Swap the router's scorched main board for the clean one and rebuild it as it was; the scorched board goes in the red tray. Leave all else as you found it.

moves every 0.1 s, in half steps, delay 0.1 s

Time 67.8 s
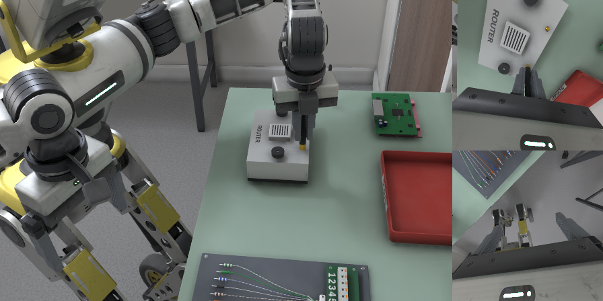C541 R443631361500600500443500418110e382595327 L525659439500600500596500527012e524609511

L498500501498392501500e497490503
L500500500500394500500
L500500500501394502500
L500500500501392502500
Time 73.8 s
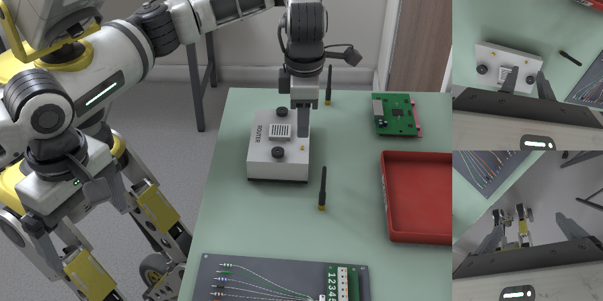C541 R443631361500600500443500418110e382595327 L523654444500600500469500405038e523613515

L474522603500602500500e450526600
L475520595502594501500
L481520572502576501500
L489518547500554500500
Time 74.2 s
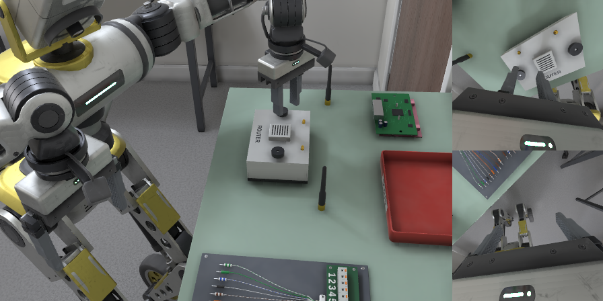C541 R443631361500600500443500418110e382595327 L518658463500600500419500441038e514617531

L493516527500534500500
L497512511502520499500
L499510502502512501500
hold
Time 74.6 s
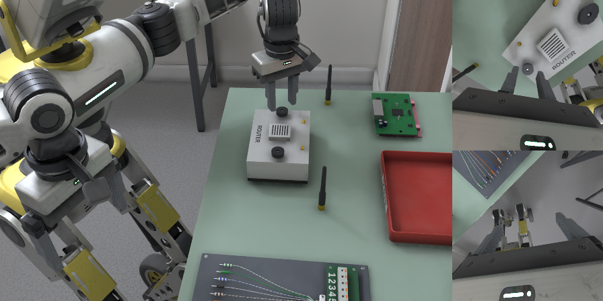C541 R443631361500600500443500418110e382595327 L517661468500600500407500463038e509619538

hold
hold
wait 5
L500502500500494500500
L500504500500486500500
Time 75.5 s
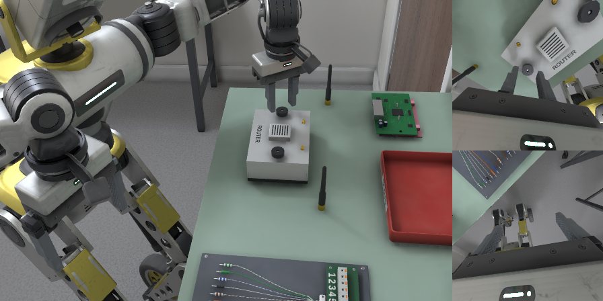C541 R443631361500600500443500418110e382595327 L517661468500600500407500463038e509619538

L500506500500476500500
L502508499499470498500
L502510499499474498500
L500510500500480500500
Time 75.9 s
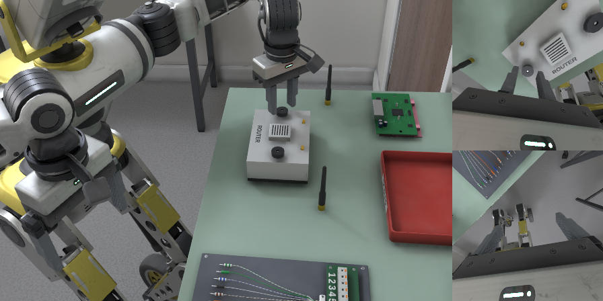C541 R443631361500600500443500418110e382595327 L517663468500600500414500448038e509620538

L500514500
L500518500
hold
hold
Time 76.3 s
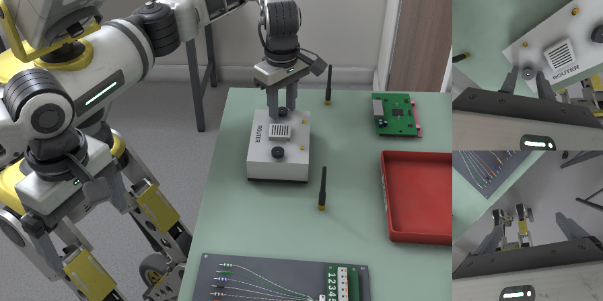C541 R443631361500600500443500418110e382595327 L517666468500600500419501441038e508620539

L500500500
hold
L500500500500500500480
hold
hold
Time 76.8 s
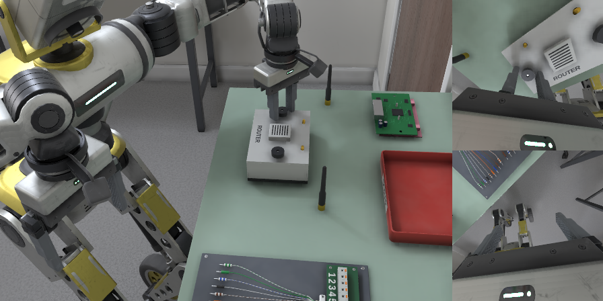C541 R443631361500600500443500418110e382595327 L517666468500600500419500441025e508620539

hold
L500500500500494500500
L500500500500466500500
L500500500500442500490
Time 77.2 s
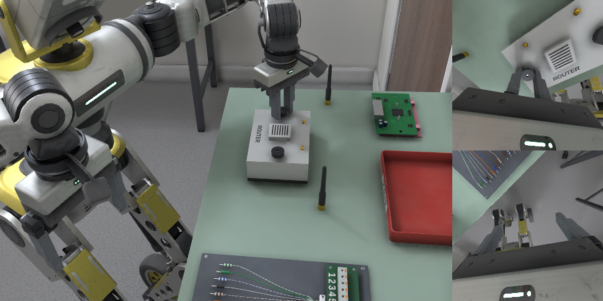C541 R443631361500600500443500418110e382595327 L517666468500600500422500437025e508620539

L500500500500456500500
hold
hold
hold
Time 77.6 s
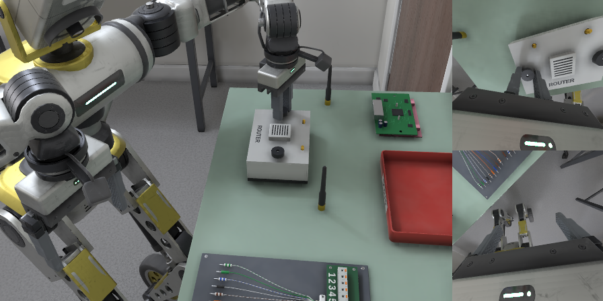C541 R443631361500600500443500418110e382595327 L517666468500600500441501420025e508621538

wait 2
L500500500500454500500
L500500500500408500500
L500500500498394501500
L500500500498392501500
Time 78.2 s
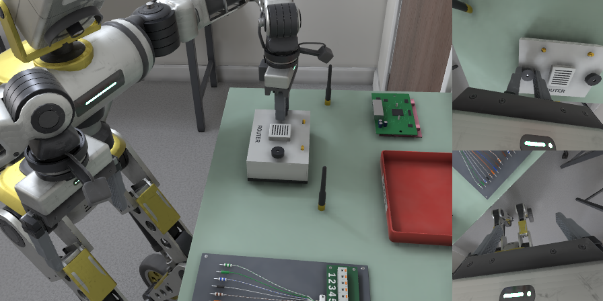C541 R443631361500600500443500418110e382595327 L517666468500600501481501402025e509621538

L500500500500392500500
Re498500501 L500500500500392500500e498492501
L500500500498392501500
L500500500500392500500
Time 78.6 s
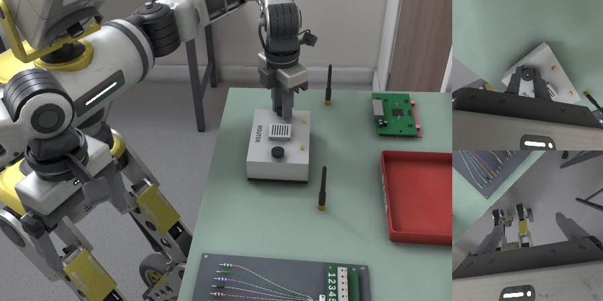C541 R443631361500600500443500418110e382595327 L517666468500600501567501425025e508620538

L500500500500392500500
L500500500500392500500
L500500500500392500500
L500500500500392500500
